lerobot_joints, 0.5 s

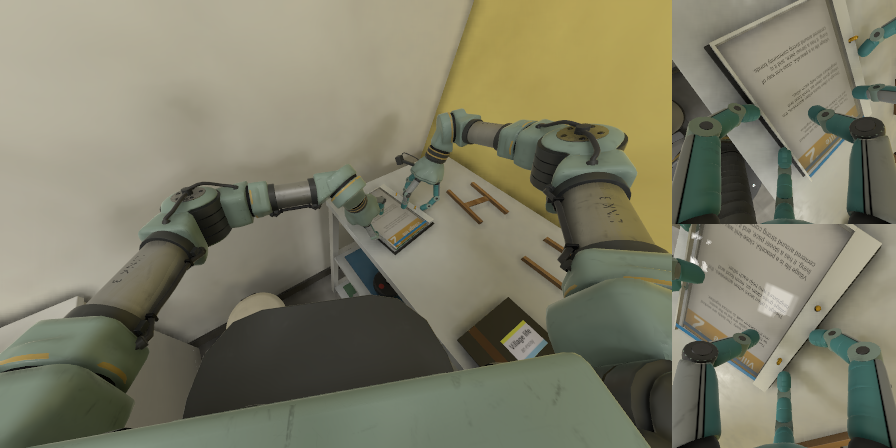R joints 91 39 -113 56 -87 92 -139, 574 -327 817, -16 25 -96, 50 -81 -30, 64, tips 0 -40 146, 35 21 146, -34 20 146. L joints 74 2 -89 86 -140 74 9, 514 -178 814, 25 -42 -87, 46 -74 49, 63, tips 0 39 147, 35 -18 146, -35 -19 146. Torso joints 310. Base. Head -8 51. Camera 101 -12 1339, 62 -9 -78, -14 -99 0
{"right_j1.pos": 90.9, "right_j2.pos": 38.9, "right_j3.pos": -113.4, "right_j4.pos": 56.2, "right_j5.pos": -86.9, "right_j6.pos": 92.2, "right_j7.pos": -138.6, "right_grip.pos": 45, "right_thumb_x.pos": 0.0, "right_thumb_y.pos": -39.8, "right_thumb_z.pos": 146.4, "right_index_x.pos": 34.6, "right_index_y.pos": 20.8, "right_index_z.pos": 146.4, "right_middle_x.pos": -34.0, "right_middle_y.pos": 19.9, "right_middle_z.pos": 146.4, "left_j1.pos": 74.1, "left_j2.pos": 1.5, "left_j3.pos": -89.2, "left_j4.pos": 85.7, "left_j5.pos": -140.4, "left_j6.pos": 73.7, "left_j7.pos": 8.6, "left_grip.pos": 44, "left_thumb_x.pos": 0.0, "left_thumb_y.pos": 39.4, "left_thumb_z.pos": 146.5, "left_index_x.pos": 34.6, "left_index_y.pos": -18.5, "left_index_z.pos": 146.4, "left_middle_x.pos": -34.7, "left_middle_y.pos": -18.8, "left_middle_z.pos": 146.0, "t1.pos": 309.9, "forward.pos": 0.0, "left.pos": 0.0, "turn_left.pos": 0.0, "pan.pos": -8.1, "tilt.pos": 50.9}

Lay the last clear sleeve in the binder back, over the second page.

{"right_j1.pos": 91.3, "right_j2.pos": 39.9, "right_j3.pos": -113.8, "right_j4.pos": 58.3, "right_j5.pos": -87.0, "right_j6.pos": 92.8, "right_j7.pos": -141.1, "right_grip.pos": 34, "right_thumb_x.pos": 0.0, "right_thumb_y.pos": -39.5, "right_thumb_z.pos": 146.4, "right_index_x.pos": 29.9, "right_index_y.pos": 7.8, "right_index_z.pos": 145.2, "right_middle_x.pos": -32.0, "right_middle_y.pos": 14.9, "right_middle_z.pos": 146.4, "left_j1.pos": 73.5, "left_j2.pos": -0.2, "left_j3.pos": -89.8, "left_j4.pos": 87.4, "left_j5.pos": -145.1, "left_j6.pos": 75.6, "left_j7.pos": 15.3, "left_grip.pos": 42, "left_thumb_x.pos": 0.0, "left_thumb_y.pos": 39.7, "left_thumb_z.pos": 146.6, "left_index_x.pos": 34.8, "left_index_y.pos": -17.8, "left_index_z.pos": 146.3, "left_middle_x.pos": -34.6, "left_middle_y.pos": -12.0, "left_middle_z.pos": 146.1, "t1.pos": 309.7, "forward.pos": 0.0, "left.pos": 0.0, "turn_left.pos": 0.0, "pan.pos": -8.1, "tilt.pos": 50.9}
